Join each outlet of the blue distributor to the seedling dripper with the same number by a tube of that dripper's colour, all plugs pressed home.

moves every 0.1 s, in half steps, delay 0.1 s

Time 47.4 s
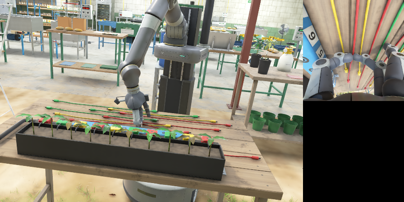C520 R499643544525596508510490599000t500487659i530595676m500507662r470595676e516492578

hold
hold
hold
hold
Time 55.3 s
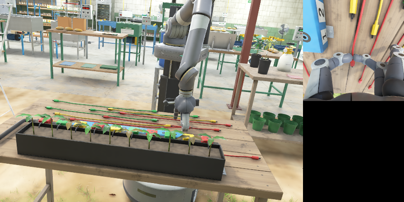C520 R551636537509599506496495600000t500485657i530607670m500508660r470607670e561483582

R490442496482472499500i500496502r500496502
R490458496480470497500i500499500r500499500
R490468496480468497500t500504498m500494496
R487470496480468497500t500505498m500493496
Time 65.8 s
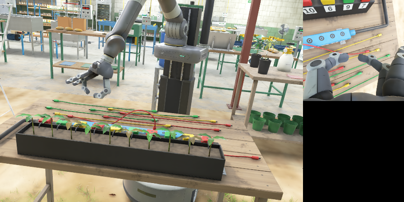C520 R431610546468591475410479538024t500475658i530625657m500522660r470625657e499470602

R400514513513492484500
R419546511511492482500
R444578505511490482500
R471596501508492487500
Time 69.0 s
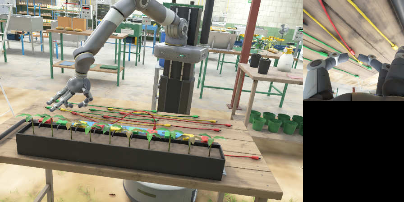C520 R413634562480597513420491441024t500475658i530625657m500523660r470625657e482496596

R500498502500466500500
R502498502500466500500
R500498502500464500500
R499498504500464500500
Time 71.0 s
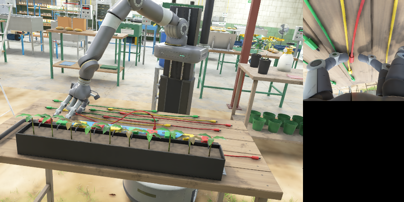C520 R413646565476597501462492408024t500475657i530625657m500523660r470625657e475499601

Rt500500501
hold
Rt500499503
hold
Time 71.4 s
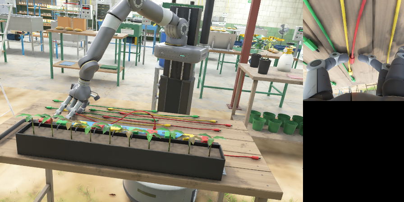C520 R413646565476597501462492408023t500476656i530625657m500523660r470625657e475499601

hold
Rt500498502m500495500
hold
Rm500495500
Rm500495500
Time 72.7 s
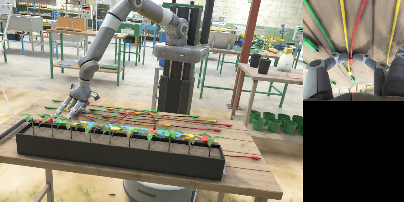C520 R413646565476597501462492408009t500475656i530625657m500507661r470625657e475499601

Rt500505500i500497502m500494496r500497502
Rt500508499i500494505m500489493r500494505
Rt500509498i500491508m500487492r500493506
Rt500509498i500493506r500492506
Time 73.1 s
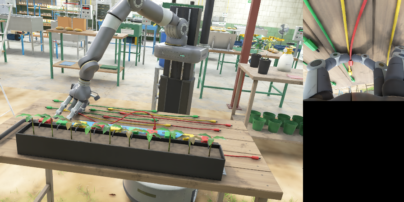C520 R413646565476597501462492408002t500478655i530616664m500503658r470620661e475499601

Ri500494504m500490494r500492506
Ri500494504m500489494r500492506
Rt500508498r500492505
Rt500509498i500497502r500492505
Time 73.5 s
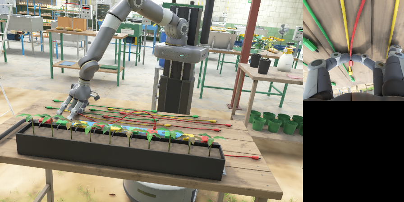C520 R413646564476597500463491408001t500479656i530611668m500503659r470610669e475499601

Rm500488493r500493504
Rr500492504
hold
Rt500509497i500498501r500494503
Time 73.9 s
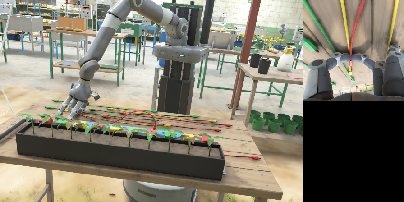C520 R413646565476597500462491408000t500480656i530610669m500503659r470600674e475499601

Rr500494503
hold
R502506500
R502486500
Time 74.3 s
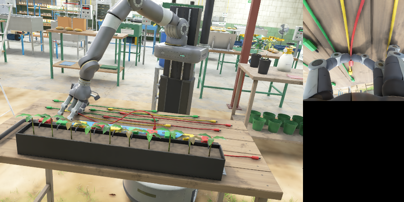C520 R413646564476597500462490408000t500480657i530608670m500504659r470595676e475499601

R502460500
R500426500502504500500m500487493
R502402498500508498500t500506498m500491495r500499500
R509398493499516494500i500505497m500490495
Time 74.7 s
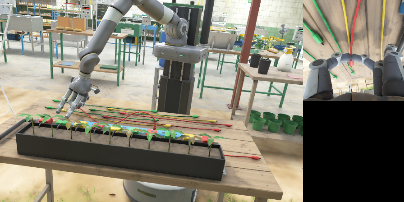C520 R413631564476597501460491409000t500481658i530602674m500504660r470594677e479488604

R520402491497524491500t500507497m500489494
R529418487497530491500t500508496m500487492r500501500
R536436480496534489500t500509495m500486491
R543452477496536489500t500510495
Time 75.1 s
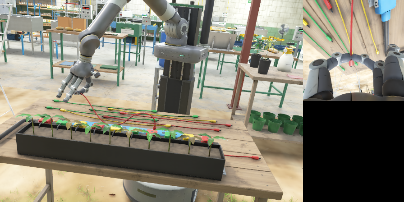C520 R419613561483598502441491420000t500481658i530606672m500504660r470595676e485477608

R547462474494536489500
R556472469492536488500
R565480466492534488500
R572486461490534490500
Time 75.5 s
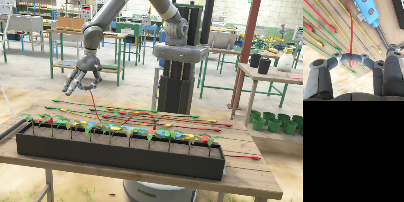C520 R432607555491600500421493439000t500481658i530606671m500504660r470595677e490472607

R576490458490534490500
R582494457488534490500
R583494455485532491500
R585494456483532491500
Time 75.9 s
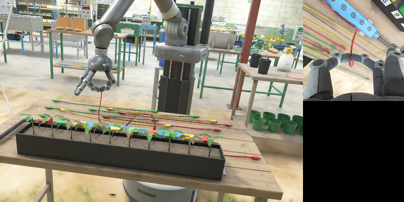C520 R449605545497600492408494462000t500481658i530606671m500504660r470595677e498468606

R585494456481532493500
R585496456481530493500
R587494454479528494500
R589494452476528496500
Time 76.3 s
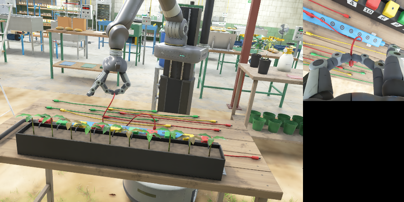C520 R468604535498598478401495486000t500481658i530606671m500504660r470595677e505463606

R589492454476528496500
R589492452474526498500
R589494452472526499500
R589494452471524501500
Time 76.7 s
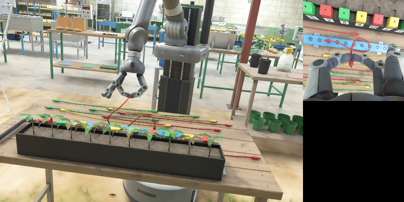C520 R488602524493592461400496508000t500481658i530606671m500504660r470595677e514459606

R589494454471522501500
R589494454469522503500e529502485
R589494454468520507500t500507497i500502498m500489494r500501499e539510474
R589494452468518509500t500505498i500504497m500493496r500505497e544516467
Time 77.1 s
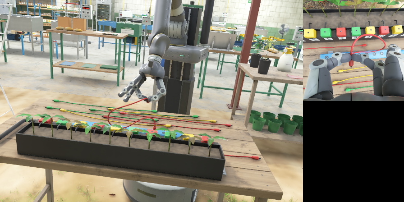C520 R507600513483581443403497526000t500481658i530606672m500504661r470595677e522459602

R587494452468518509500i500507495m500494496r500510495e549524460
R585494454466516508500t500505498i500510493r500512494e558532455
R585494454466516510500e565540450
R587494454467516515500t500506497i500507495m500491495r500505497
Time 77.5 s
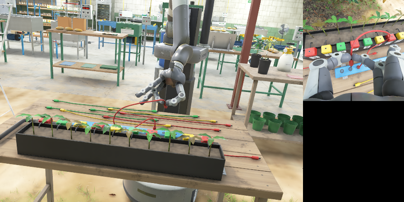C520 R526599503470564429408499539000t500481658i530610669m500504661r470606671e534466593

R585494454467514515500
R585494454467514517500t500507497i500503498m500490494r500499500
R583494451467514517500i500501499m500489493r500497501
R590496450469512517500t500507496i500499500m500488493r500496502
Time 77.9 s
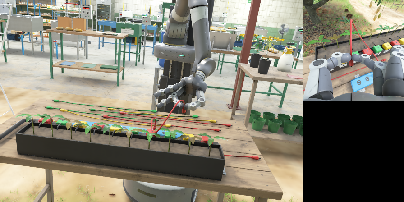C520 R544597492455541421413499549000t500481658i530614666m500504661r470606670e552479583

R592500449471512515500
R579524453477510514500t500508496i500495503m500487492r500496502
R558552457484506511500t500507497i500492505m500489494
R530558469489502506500t500504498i500493504m500493496r500501500
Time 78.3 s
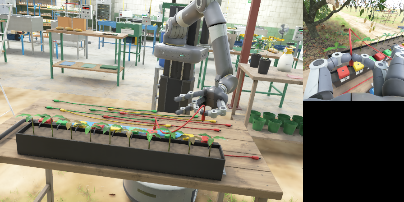C520 R561602482446523419417499555000t500481658i530609669m500504661r470602672e570499576

R509548481i500499501r500505497e509560483
R497528491i500504498r500507496
R496512497i500505497m500493496r500507496
Ri500504497r500506497
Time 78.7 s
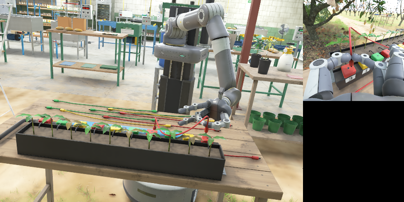C520 R562609480446520419417500556000t500481659i530610669m500504661r470609669e571508574

R500500500
hold
Rt500505497i500499500m500492495r500499500
hold
R500500500t500506497i500497502m500490494r500497501
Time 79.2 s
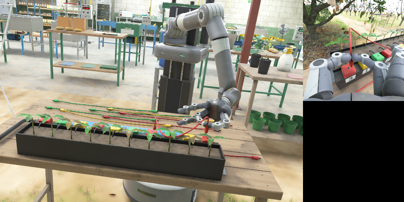C520 R562609480446521418417500555000t500481658i530610667m500504661r470611667e571508574

Rt500507497i500496503r500496503
Rt500506497i500496503m500491494r500495503
Rt500504498i500499501m500493496r500498501
Ri500503498r500502499
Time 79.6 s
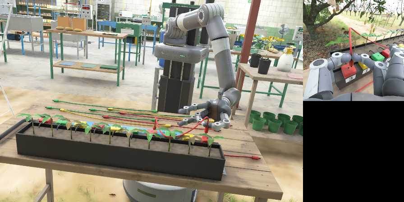C520 R562609480446521418417500555000t500481659i530607670m500504661r470607670e571508574

R504502499i500504497r500505497
R513504496
R513506494i500503498r500503498
R509506495
R502506498
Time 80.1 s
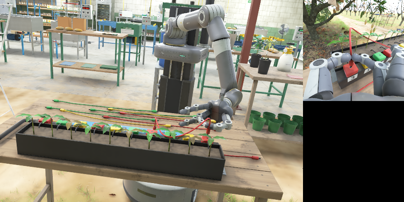C520 R564610479446521418417500555000t500481659i530611667m500504661r470612667e572510574

R498508498
R497510495
R495512495
R497510495
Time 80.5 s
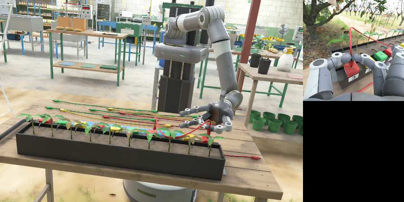C520 R564612478446521419417500555000t500481659i530612666m500504661r470612667e572512573

R498508500
R499510504
R501510508
R502512513t500505497i500499501m500492495r500499501
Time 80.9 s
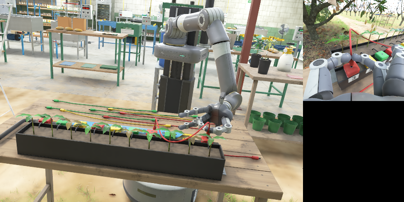C520 R564613477446520418417500555000t500481659i530612666m500504661r470612667e573513573

R504514515i500498502m500493496r500498501
R502514513t500505498i500499501r500499500
Rr500501499
Ri500501499
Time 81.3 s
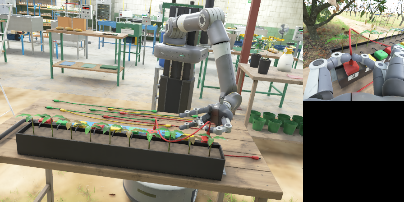C520 R564613479446520418417501555001t500480659i530611668m500504661r470611667e573513573

hold
hold
R501518508
R502530511
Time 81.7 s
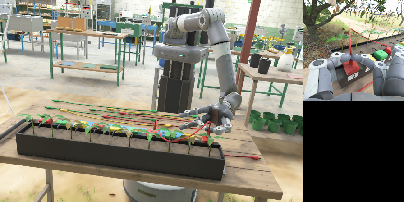C520 R564613479446519418417501555000t500480659i530612667m500504661r470612666e573513573

R502538513
R504544515
R504544513t500507496i500499500m500493495r500499501
R502544511i500498501m500492495r500498502
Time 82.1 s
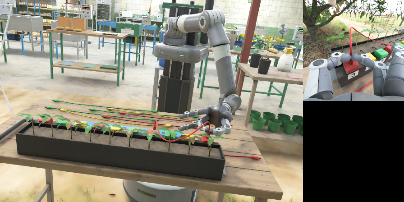C520 R564615479446518418417501555001t500480660i530612667m500504661r470612666e574515573

R500546510t500508496i500497502m500491495r500496503
R499544508t500508496i500496503m500490495r500495503
R497534506t500508495i500495503m500489494
R498520502t500509495i500495503r500496502
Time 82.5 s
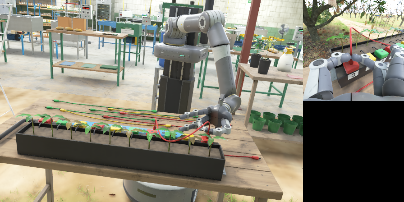C520 R564615479446519418417501555001t500480659i530608670m500504660r470607670e574515573

R498512500i500495503m500488493r500495503
R498504500t500510495i500495503r500495503
R498502498t500510494i500495503m500487492r500495503
Rt500511494i500495502m500486492r500495502
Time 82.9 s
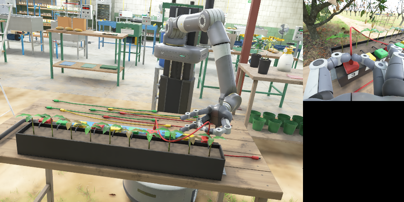C520 R564615479446521418417501555000t500480659i530602673m500504660r470602673e573514573

Ri500495502m500486491r500495502
Ri500496502r500495502
Ri500497501
R500502500t500508495i500503499m500490493r500503499
R500500500t500502497i500515492m500503497r500516492
Rt500496500i500520488m500516500r500520488
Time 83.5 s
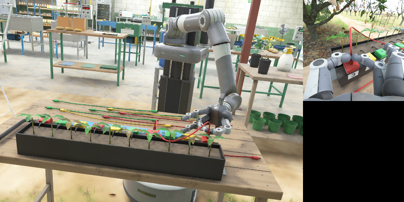C520 R564615479446520418417500555000t500481659i530598675m500504660r470599674e573514573

R502500502t500494500i500520486m500518500r500522484
R509494518t500494501i500515488m500516502r500513490
R520484536t500496500i500510492m500507501r500509493
R523468553502504500500t500499499
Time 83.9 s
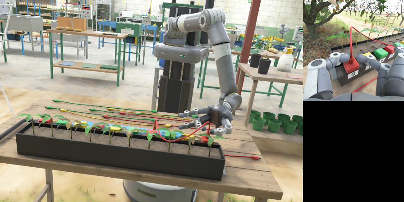C520 R566614481446521418417500555023t500476659i530621660m500522660r470622659e575511575

R517454564502508498500e509444520
R509452568507516495500
R496458568511526494500
R485470562514534492500
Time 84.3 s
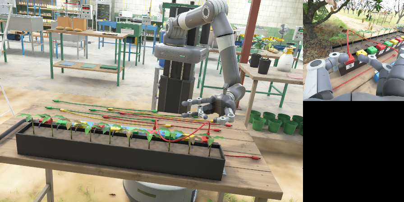C520 R568605496440525424421500562024t500475658i530625657m500523660r470625657e576498579

R474484558516536491500
R462496554516534489500
R454502553515534486500
R454506553515534482500e462474498
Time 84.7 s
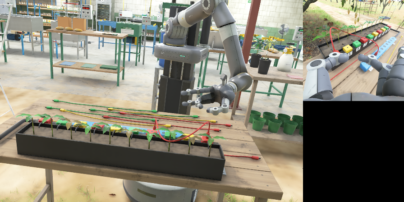C520 R562602509427538444438497579024t500475658i530625657m500523660r470625657e573491581

R454506553516532480500e452472498
R452506553516530478500e447468501
R452506553516528478500e444466505
R455506551514526476500e438464506
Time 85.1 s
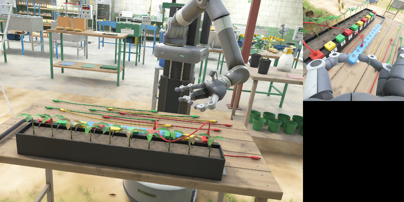C520 R552604521423554466457496590024t500475658i530625657m500523660r470625657e562484582

R457506551515526472500
R457506549513524470500
R457506548513522470500
R460508544512520467500
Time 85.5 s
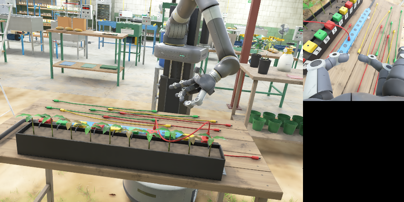C520 R543606533432572485472494596024t500475658i530625657m500523660r470625657e547475585

R465510539512518467500
R467514537510518467500
R470516533508516465500
R473520528508516465500
